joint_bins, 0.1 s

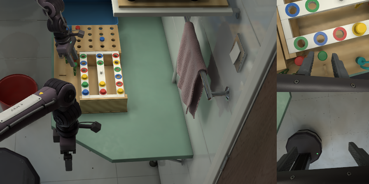R joints 140 61 -133 117 -82 20 138, 419 -308 1063, 0 0 -100, 0 -100 0, 110. L joints 78 78 -107 114 -44 -18 100, 439 315 847, 33 -11 -94, -30 -95 0, 37. Torso joints 759. Base. Camera 446 -1114 2317, 14 64 -76, 99 -10 9

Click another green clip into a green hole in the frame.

128 128 128 128 128 128 128 255 127 128 128 128 129 128 128 1 128 128 128 128
